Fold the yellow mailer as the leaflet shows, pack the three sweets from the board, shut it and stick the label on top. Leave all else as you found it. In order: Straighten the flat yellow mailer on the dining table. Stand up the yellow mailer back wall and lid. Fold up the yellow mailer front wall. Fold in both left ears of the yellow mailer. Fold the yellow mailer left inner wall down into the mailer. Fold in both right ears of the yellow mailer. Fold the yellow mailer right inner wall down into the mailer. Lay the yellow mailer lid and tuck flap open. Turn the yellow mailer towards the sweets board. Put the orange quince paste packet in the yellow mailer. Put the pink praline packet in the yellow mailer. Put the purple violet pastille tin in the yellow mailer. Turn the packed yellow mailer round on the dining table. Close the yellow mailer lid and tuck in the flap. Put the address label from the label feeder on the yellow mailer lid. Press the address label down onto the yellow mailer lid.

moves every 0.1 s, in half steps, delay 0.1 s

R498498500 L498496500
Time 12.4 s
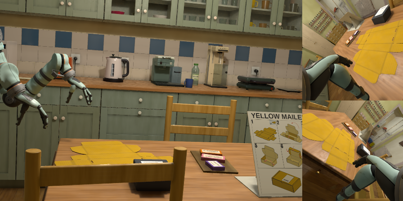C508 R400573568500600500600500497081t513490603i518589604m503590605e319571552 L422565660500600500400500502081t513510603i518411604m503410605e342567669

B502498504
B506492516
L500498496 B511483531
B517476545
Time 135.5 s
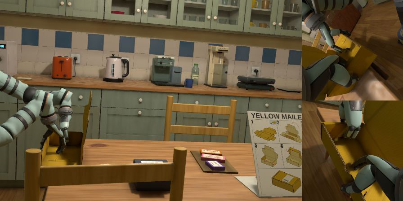C508 R406607609470594485584533543054t513508604i518574605m504575605e362591552 L414608644518598513482491598003t512469603i516454603m503453603e351570710

L502522502500500502500t504474488i500514494
L502518502t503480492i500511496m500503499
L504516502498500502500t501493498i501504499m500501500
L504512502t501500500i501500500m500499500
L504508504496500500500t500501500i501499500
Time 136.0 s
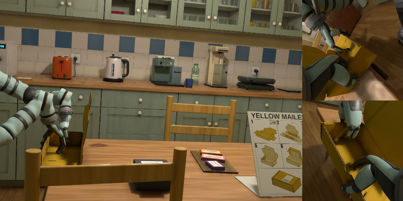C508 R406607609470594485584533543054t513508604i518574605m504575605e362591552 L414608644518598511482492598004t511470604i516454603m503453603e351570710

L502498504492500500500t500501500i500499500m500498500
L500482504486500498500m500499500
L500470502482500496500t501499500i501497501m500497502
L500478502486500498500t502493499i501502500m501500501
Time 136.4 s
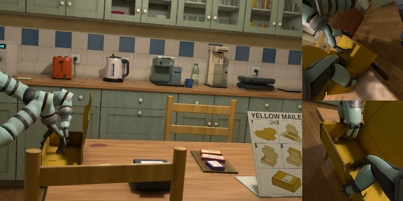C508 R406607609470594486584533543054t513507604i518573605m504574605e362591552 L414607645519598505482499598009t512472604i516451604m503450603e349571712

L500490500t502487496i501507498m501503500
Lt502485494i500511496m500506497
Lt501489496i500508497m500504498
Lt501488495i500508497m500504498
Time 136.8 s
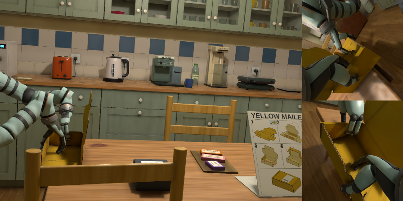C508 R406607609470594485584534543054t513507604i518573605m504574605e362591552 L414604645520598499482505598005t513468603i517451605m504450604e347571713

Lt503479490i499514494m500507497
Lt504474486i499517492m500509496
L500498498t504474486
L500500498
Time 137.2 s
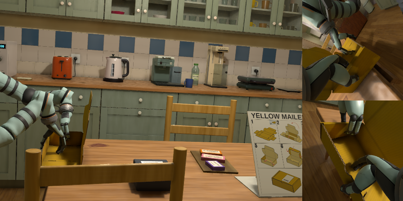C508 R406607609470594485584534543054t513507604i518573605m504574605e362591552 L414604645520598499482505598004t512467603i515452604m503451604e347571713

L502508496508500502500i502517492
L502516496516500502500
L502524496520498505500
L502530496520498505500
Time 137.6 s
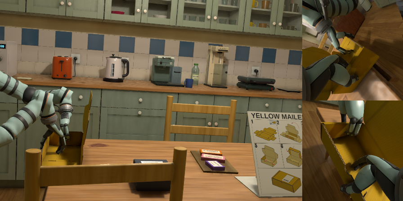C508 R406607609470594485584534543054t513508604i518574605m504575605e362591552 L414605645519598506482498598003t511468603i514452604m503452603e349570712

L502530498512500504500
L504528500506500504500
hold
hold
